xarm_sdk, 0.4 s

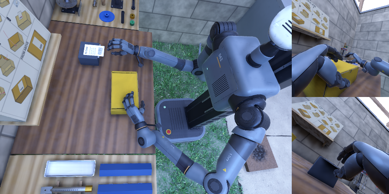R 617 -307 840, 90 -9 -42, 42 -4 91, 30, tips 17 24 124, 26 70 125, 6 70 125, -15 70 121. L 490 14 844, -20 -92 -35, -75 37 -54, 69, tips 17 -4 123, 27 -90 125, 6 -90 125, -16 -89 121. Base. Camera 601 321 1636, -19 -36 -91, -98 10 16
right.set_servo_cartesian([617.4, -307.1, 840.3, 115.1, -0.2, 84.4])
right.set_gripper_position(264)
right.move_thumb(17.0, 23.7, 123.9)
right.move_index(25.6, 70.1, 124.9)
right.move_middle(5.6, 70.0, 124.6)
right.move_ring(-14.7, 70.3, 121.1)
left.set_servo_cartesian([490.2, 13.7, 844.0, -122.5, -50.0, -166.6])
left.set_gripper_position(615)
left.move_thumb(16.7, -3.9, 123.4)
left.move_index(27.5, -89.8, 125.0)
left.move_middle(5.6, -89.8, 124.7)
left.move_ring(-16.4, -89.3, 121.0)
base.move(0.0, 0.0, 0.0)

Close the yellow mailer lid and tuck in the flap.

right.set_servo_cartesian([634.4, -307.7, 838.4, 115.1, -0.2, 84.5])
right.set_gripper_position(162)
right.move_thumb(17.0, 29.8, 123.9)
right.move_index(24.6, 64.1, 124.8)
right.move_middle(5.6, 65.0, 124.6)
right.move_ring(-14.7, 65.3, 121.1)
left.set_servo_cartesian([493.9, 14.3, 864.0, -123.7, -48.7, -166.1])
left.set_gripper_position(523)
left.move_thumb(16.7, -9.9, 123.4)
left.move_index(27.5, -85.8, 125.0)
left.move_middle(5.6, -84.8, 124.7)
left.move_ring(-16.4, -88.3, 121.0)
